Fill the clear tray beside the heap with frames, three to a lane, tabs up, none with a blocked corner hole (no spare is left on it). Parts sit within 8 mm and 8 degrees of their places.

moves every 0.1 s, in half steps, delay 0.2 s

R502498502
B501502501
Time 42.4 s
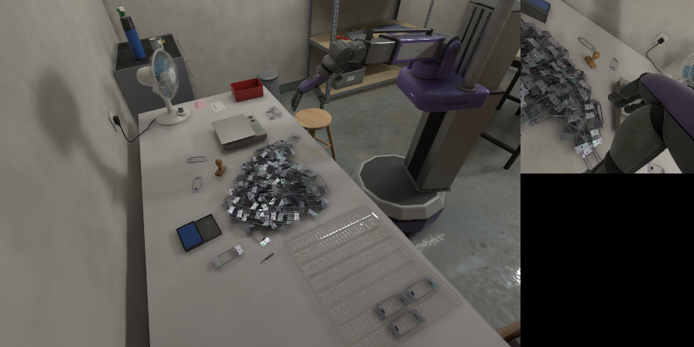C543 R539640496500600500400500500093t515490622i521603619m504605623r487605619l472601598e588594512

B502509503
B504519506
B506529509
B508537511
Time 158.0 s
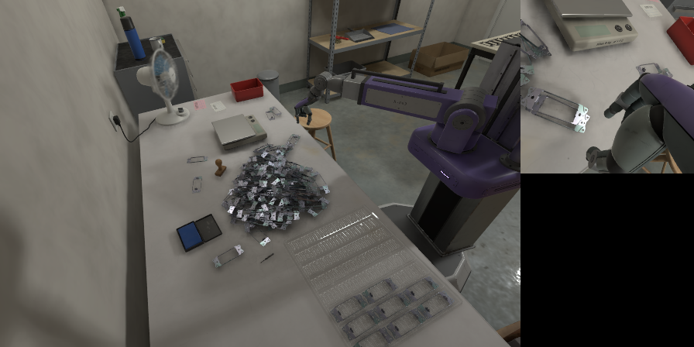C543 R537685536511599492422514561024t515518622i515577623m506536587r492531578l482532570e577631513

R432552414566470479500
R448560426552472484500
R471558453531482488500
R488550477515490495500
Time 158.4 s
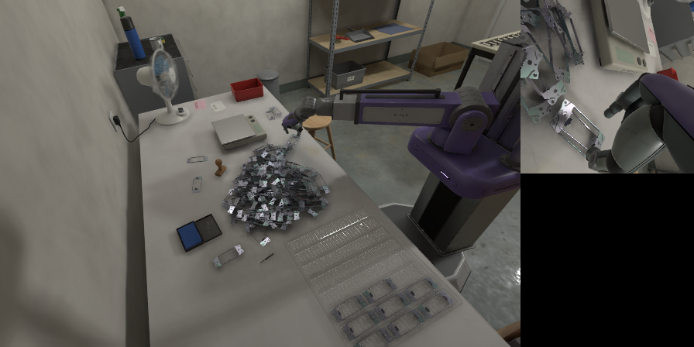C543 R524694523523590537413502548024t515518622i515577623m506536587r492531578l482532570e562643486

R499536494
R500526498
hold
hold
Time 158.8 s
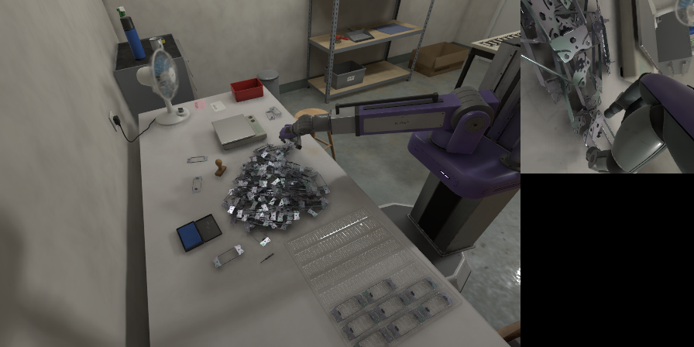C543 R522701520523586545410501545024t515518622i515577623m506536587r492531578l482532570e561651481

hold
Ri500503500
Rt500503500i500504500
Rt500507500i500500499
Rt500510500i500495500
R500500502t500504500i500492500
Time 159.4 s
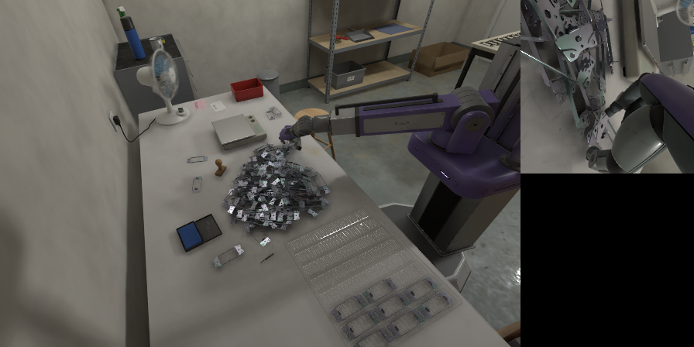C543 R522702520523587544411501545023t515520622i515580623m506537587r492531578l482532570e561652482

Rt500504500i500490500
Rt500502499i500497500
Rt501508497i501495499m500499498r500500498l501500499
Rt501514496i501491499m500498496r500499496l502499496
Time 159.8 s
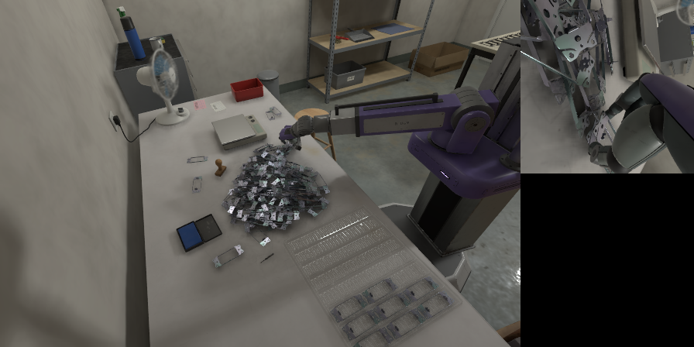C543 R522702520523587544411501545016t515524623i515574623m506537587r492531578l482532570e561652482

Ri501489498m500498496
Ri501487498m500498496r500499496l502499496
Rt501512497m500498496r500499496l501499496
Rm501498496r500499496l501499496
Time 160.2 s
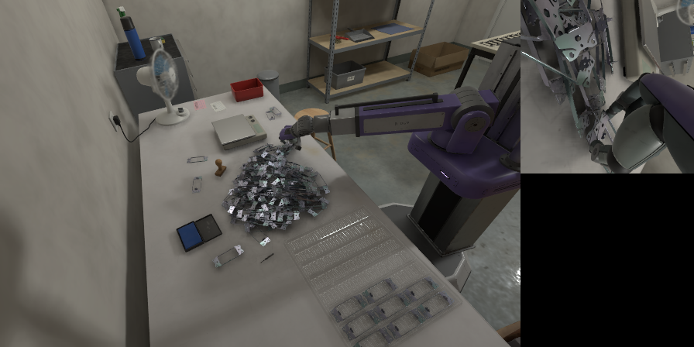C543 R522702520523587544411501545013t515526622i515574623m506535583r492530575l483531566e561652482

Rm501499496r500499496l501499496
R502496500m500499496r500499496l501500497
R502488500m500499496r500499496l501500497
R500474500m500499496r500499496
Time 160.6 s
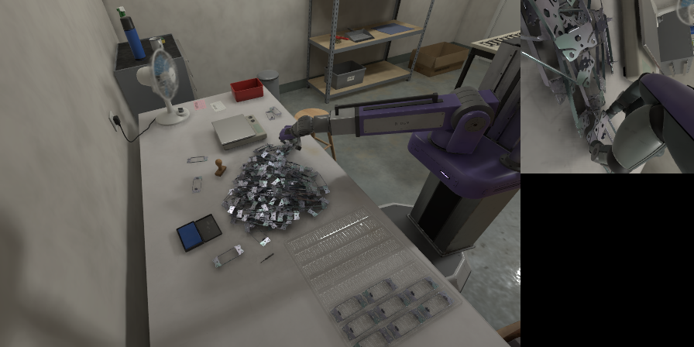C543 R522702520523587544411501545013t515526622i515574623m507533578r492529570l484530561e561652482

R500450500m500499496r500499496l500501498
R500426500
R502408500m500500497r500500497l500501499
R502404500
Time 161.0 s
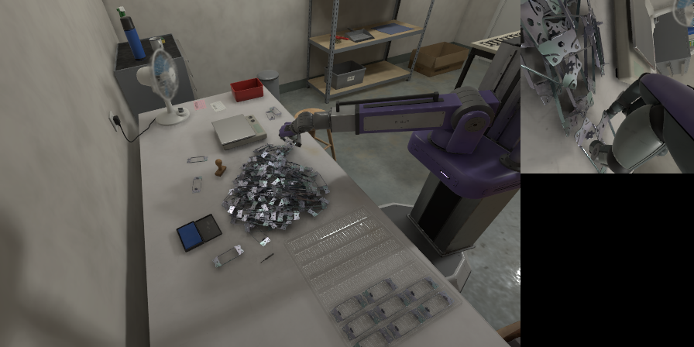C543 R522694520523587544411501545012t515526622i515574623m507532573r492528567l483530558e561645482

R500422500
R500448500m500501498r500501498
R500474500
hold
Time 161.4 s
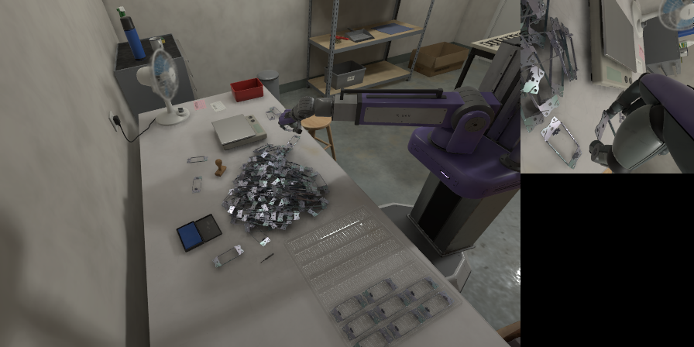C543 R522680520523587544410501545012t515526622i515574623m507532571r492528565l483531557e561634482

hold
hold
hold
R491492486496498501500t501511497i501489499r499500498
R478486469491494504500t501509498i501491499
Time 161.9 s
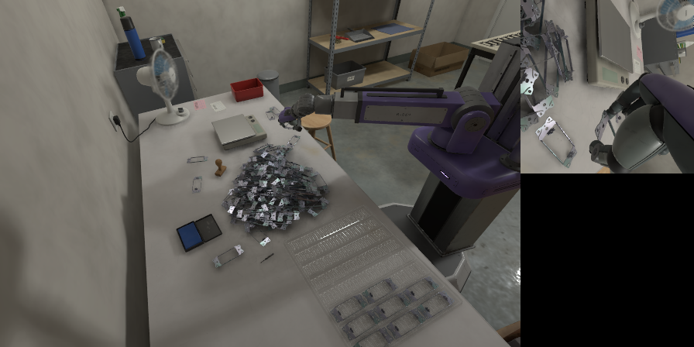C543 R522678520523587544411501545013t515526622i515574623m507533570r492529565l483531557e561632482

R459478440483488511500t501508498i501492499m500500501
R447474419479484514500t501507499i501493500m500500502r500501499l501500502
R439468401474480515500t501506499i500493500m500500503r500501500l501500503
R436466395472480515500i500493500m500500504r500501501
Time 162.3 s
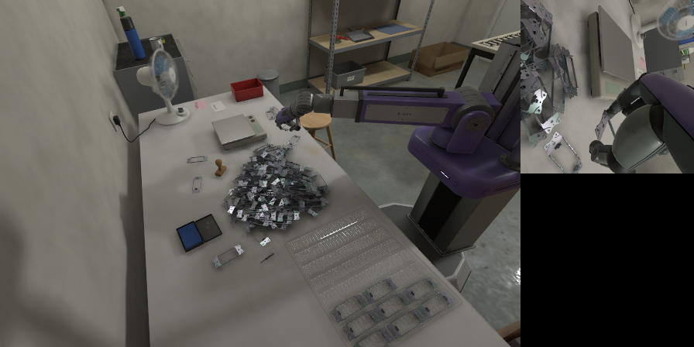C543 R515675510516591538408500539013t515526622i516575623m507533570r492529565l483531557e559628478

R440468387468478516500i500494499r499501501l500500504
R445470384468478516500t500505499m500501503r499500501
R450474379468478514500m500501503r500500501l500500503
R454476378469478512500r500500501l501500503
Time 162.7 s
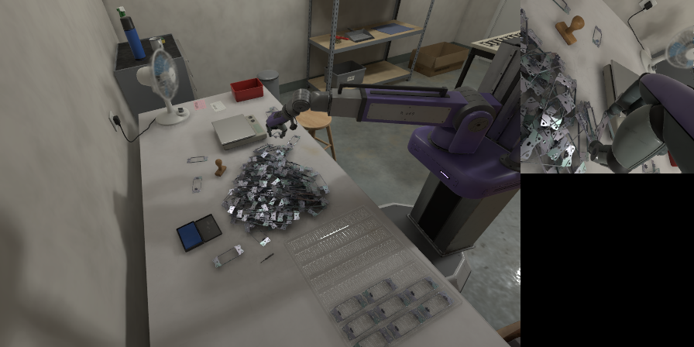C543 R503669488503598521403497526013t515525622i515575623m507533574r492530568l483531560e554622470

R459478375467478509500
R463480374467478509500
R468482373465478509500
R474486372466478507500i500495500m500500501l500501502
